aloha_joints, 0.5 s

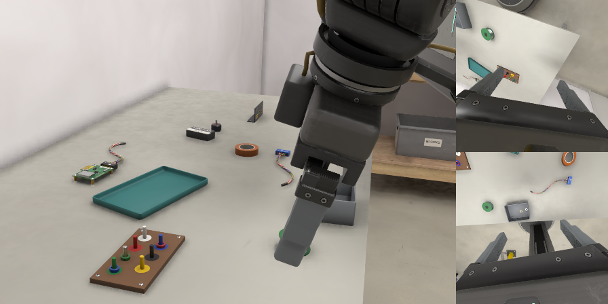R joints 127 3 -86 126 -70 33 -140, 317 -12 312, 0 0 -100, 0 -100 0, 110. L joints 26 102 -22 117 -69 23 111, 368 513 214, 21 -32 -92, 15 94 -29, 110. Torso joints 716. Camera 391 913 393, 10 -94 -33, -99 -12 2
[0.458, 1.778, -0.384, 2.034, -1.208, 0.409, 1.937, 1.00, 2.223, 0.059, -1.504, 2.194, -1.229, 0.575, -2.452, 1.00, 0.716]

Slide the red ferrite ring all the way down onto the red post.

[0.839, 1.428, -0.784, 1.945, -1.214, 0.284, 1.619, 1.00, 2.223, 0.059, -1.504, 2.194, -1.229, 0.574, -2.452, 1.00, 0.717]
